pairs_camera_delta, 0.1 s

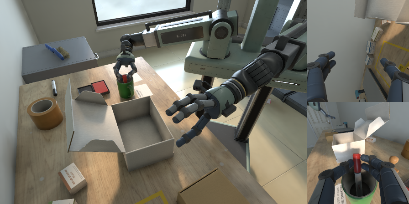R -133 -117 884, 2 84 -55, -100 2 -1, 15, tips 0 -17 145, 12 14 146, -12 15 146. L 58 62 435, -82 53 -21, 20 61 77, 109, tips 0 64 146, 12 -62 147, -12 -62 147. Camera 619, -1 -75 -67

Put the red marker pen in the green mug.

R: position x=+0 y=+0 z=+0 grip=+4 thumb thumb_x=+0 thumb_y=-3 thumb_z=+0 index index_x=+0 index_y=+3 index_z=+0 middle middle_x=+0 middle_y=+3 middle_z=+0 | L: grip=-1 thumb thumb_x=+0 thumb_y=+0 thumb_z=+0 index index_x=+0 index_y=+0 index_z=+0 middle middle_x=+0 middle_y=+0 middle_z=+0
